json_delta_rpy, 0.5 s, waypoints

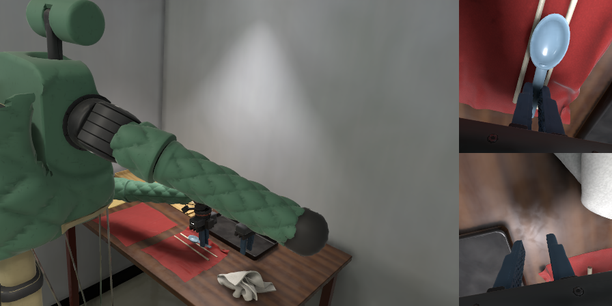R 616 -323 76, 0 0 -100, -100 -1 0, 30. L 552 -158 46, 0 -14 -99, 100 1 0, 9. Base. Camera -443 -1088 957, 71 60 -35, 67 -74 9

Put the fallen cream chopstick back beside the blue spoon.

{"right": {"position": {"x": -0.3, "y": 0.0, "z": 0.5}, "rotation": {"roll": 0.2, "pitch": 0.0, "yaw": -0.1}}, "left": {"position": {"x": -1.1, "y": 1.2, "z": -13.0}, "rotation": {"roll": 0.2, "pitch": 0.1, "yaw": 0.0}, "grip": 0.06}, "base": {"forward": 0.4, "left": -0.2, "turn_left": 0.0}}
